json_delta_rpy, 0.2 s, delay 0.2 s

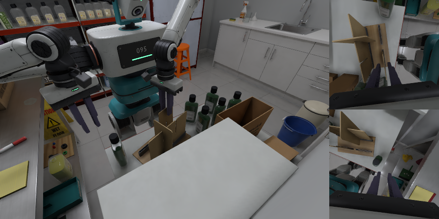R 310 -300 234, 0 0 -100, 20 -98 0, 26. L 330 -6 160, 0 0 -100, -98 -20 0, 26. Base. Camera 729 -293 586, -62 43 -65, 59 81 -2

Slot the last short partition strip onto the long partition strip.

{"left": {"grip": 0.00}}
